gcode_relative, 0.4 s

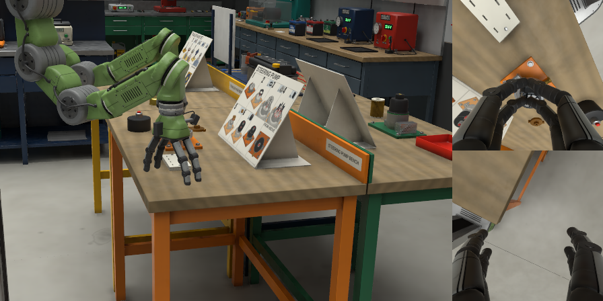R 384 -508 106, 1 0 -100, 52 -86 1, 126, tips 18 -74 147, 18 74 147, -18 74 147, -18 -74 147. L 506 44 120, 11 14 -98, -75 66 1, 0, tips 18 5 146, 18 -7 147, -18 -8 147, -18 6 146. Base. Camera 76 -1945 589, 29 92 -28, 96 -29 2

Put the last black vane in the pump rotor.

T2 G91 G1 X21.3 Y7.7 Z0.7 A8.3 B-6.5 C22.9 S0.0
